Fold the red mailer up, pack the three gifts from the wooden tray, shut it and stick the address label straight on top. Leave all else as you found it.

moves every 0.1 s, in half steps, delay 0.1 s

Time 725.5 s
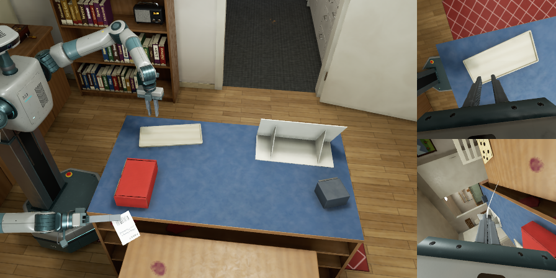C546 R409795433595524522468582548000e261788432 L423808600500600500598500482028e378725672

B500498501
B502490502
B504478505
B506466508
B507456511
B509448512
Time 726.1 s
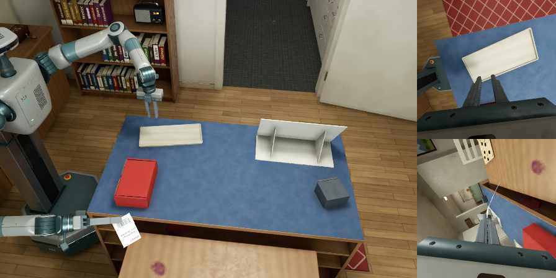C546 R411795428594524523467582547000e263788424 L422808595500600499599500484028e377725665

B510442514
B510439515
B510439515
B510441515
B510445514
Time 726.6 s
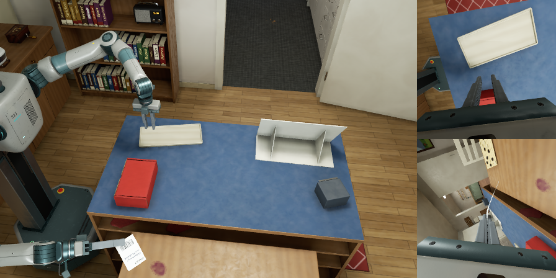C546 R419795402593524529465582546000e273788388 L421808569500600500599500489028e371725636

B509452512
B507462509
B504473506
B502484504
hold
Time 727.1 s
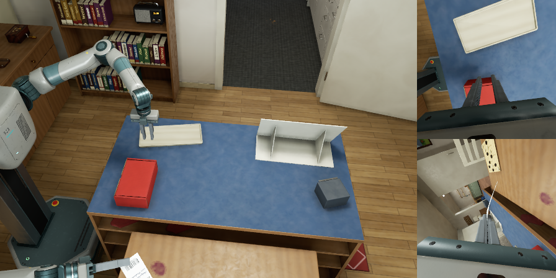C546 R425796387592524532463582544000e278788370 L421808554500600500600500493028e369725622

hold
hold
hold
hold
hold
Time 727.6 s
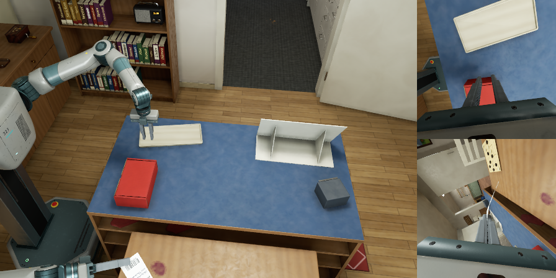C546 R425795388592524532463582544000e279788370 L421808555500600500600500493028e369725621

hold
hold
R490498544 L496498499
R482502582 L496498493
R475506611 L495498486
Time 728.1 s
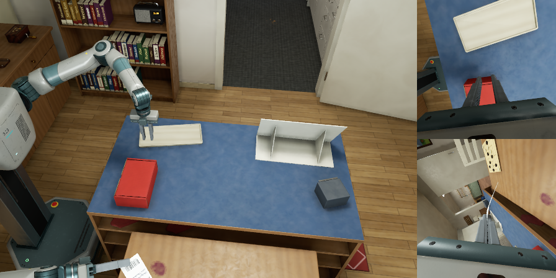C546 R425795388592524532463582544000e278788370 L421808554500600500600500493028e369725621

R472506620 L495498486
R470506627500494500500 L495500486500502500500
R469504637500482500500 L495500486
R467506647500472500500 L495500483
R467508652500464500500 L493498482
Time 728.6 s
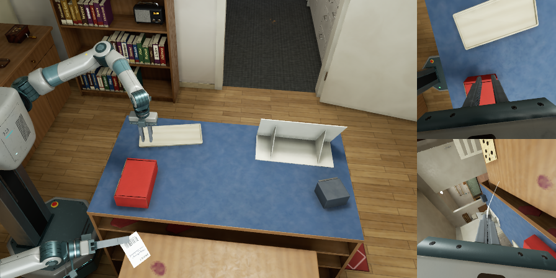C546 R420797413591524535462582543000e276785368 L420808551500600500600500492028e370725619

R467508655500460500500 L492498480
R466506657500460500500 L493498482500502500500
R466506657500458500500 L493498482
R464506655500460500500 L493498482
R466506654500460500500 L493500482
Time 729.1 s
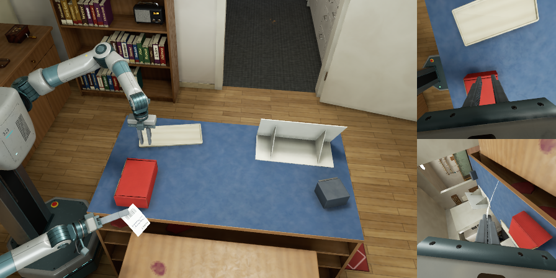C546 R414799445578524558452582531000e284791372 L419808546500600500600500491028e371724615

R466508654501460501500 L493500482
R466510654500460500500 L495500483499502499500
R468512654500460500500e580548556 L495498486
R471516654500462500500e581546563 L496498490
R476522652500466500500e581546569
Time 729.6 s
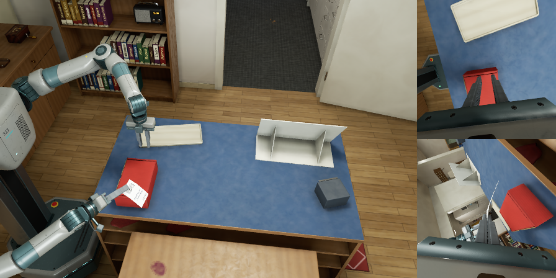C546 R407802481556524580444582514000e301803383 L418808542500600500600500490028e371724612

R477528643500474500500e573544569
R480530623500484500500e557536559
R486522592
R491512551
R496504521
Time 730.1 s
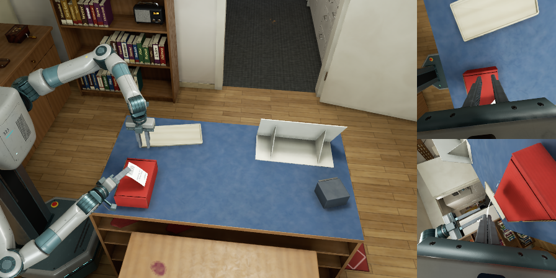C546 R403808506543524587443582506000e311809393 L418808541500600500600500490028e371724612

hold
hold
hold
hold
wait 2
R497496500
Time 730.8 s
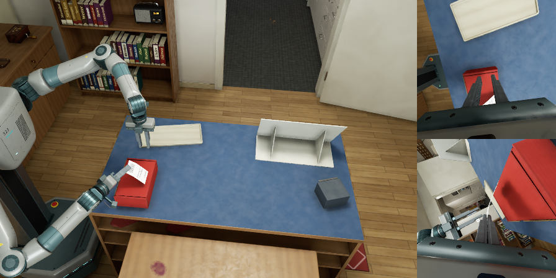C546 R403808509543524587443582506000e312810394 L418808541500600500600500490028e371724612

hold
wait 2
R494520503
R487542504
R476556504
R467554504
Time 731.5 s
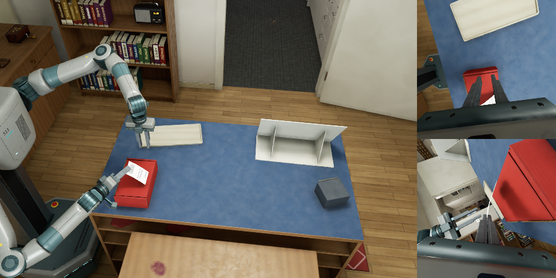C546 R403811509543524587443582506000e311811394 L418808541500600500600500490028e371724612

R465554504
R467552504
R476552504
R483546503
R490530504
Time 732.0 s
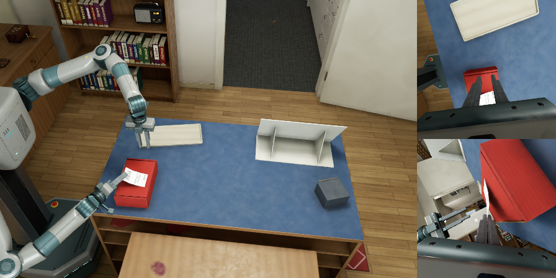C546 R396824509543524587443582506000e303818394 L418808541500600500600500490028e371724612

R494514503
hold
hold
hold
R497498503500500500512
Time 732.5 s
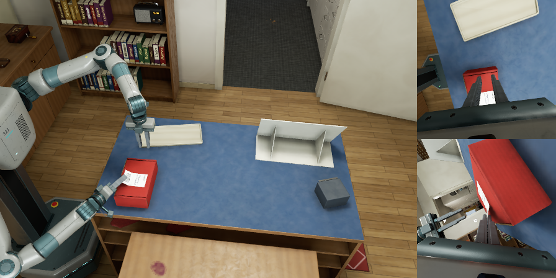C546 R396827509543524587443582506000e302819395 L418808541500600500600500490028e371724612

hold
hold
hold
R483494503
R455490505
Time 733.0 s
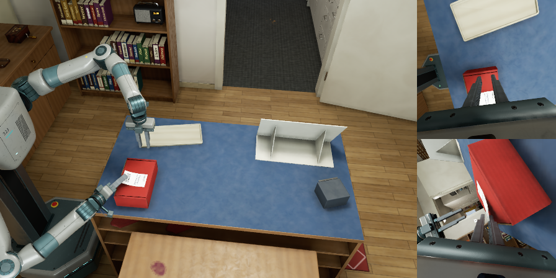C546 R395827509543524587443582506012e302819395 L418808541500600500600500490028e371724612

R439480501494504503508 L496500496
R445466487484510510500e481482474 L490502484
R461456471477516517500e492486486 L489506474
R474452462473522521500e506486492 L488508467
R482452450469526522505 L488510462
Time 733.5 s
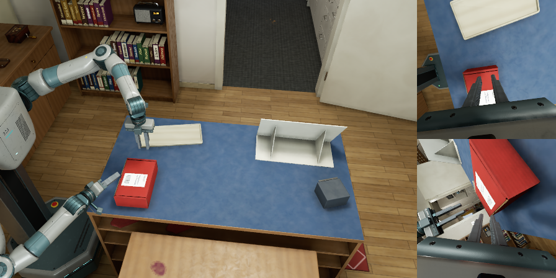C546 R385822506547534582438578502020e298816390 L417809538500600500600500490028e372725609

R497448422459534529500 L481514440
R513444393449542536506 L474520416499500501500e514510425
R527444370440548542500 L469528399
R536448359437552545505 L466534396
R537450358436552546500 L467548403500500500500
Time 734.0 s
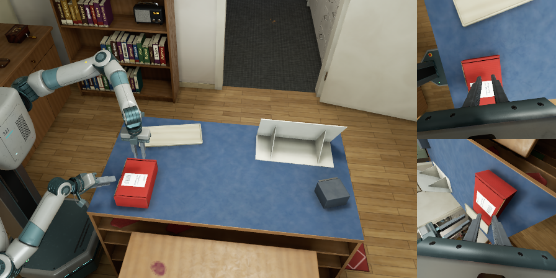C546 R386812489553565555423564499031e309802387 L413813525500600500600500490028e374726599

R536450362436550546504 L470562418
R528454380443544542500e592372534 L474576445
R522462406454534533500e565380523 L481580469
R512476444470522521500e535416510 L489570489
R505486473 L493552496
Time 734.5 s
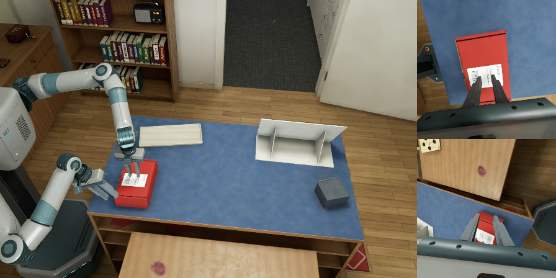C546 R394803460536593502407536508040e331773393 L407828508499600500600501490028e377735583

L496528501
L497512503
hold
hold
hold
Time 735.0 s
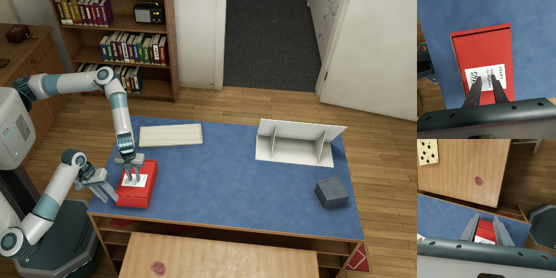C546 R395802458534594497406534509040e332771393 L407833508500600500600500490028e377737583

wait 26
L499478504
L498448510
R497498503 L498412530
L497396554500500500506
L496402585
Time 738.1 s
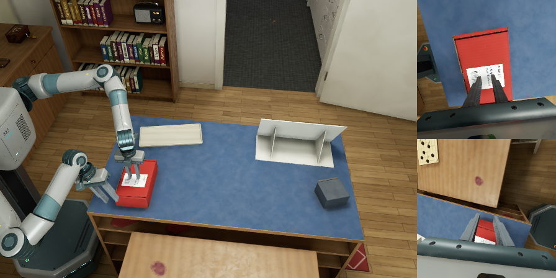C546 R395802458534594497406534509040e332771393 L407824510500600500600500490028e376730588

L496422610500500500506e480450597
L496440624e478462609
L496450630500500503506e473470610
L496454633
L497456631501500501504
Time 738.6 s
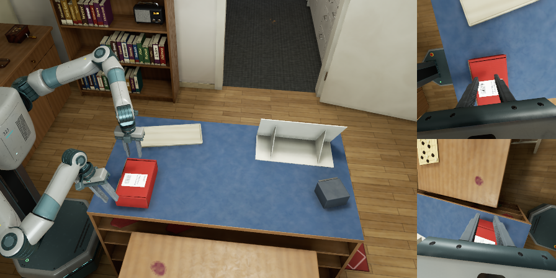C546 R394802458534594497406534509040e332771393 L407809534500600499600500490046e370721612

L496462616
L496468596
L496480559
hold
hold
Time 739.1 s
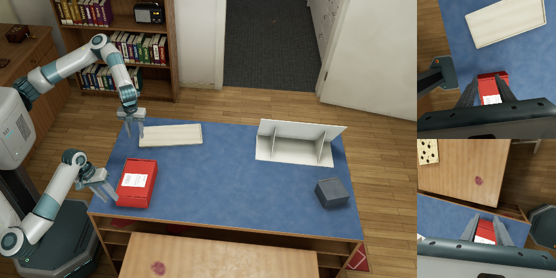C546 R394801458534594497406534509040e332771393 L406802554500600499600500490050e365719627

L499498501
hold
hold
hold
hold
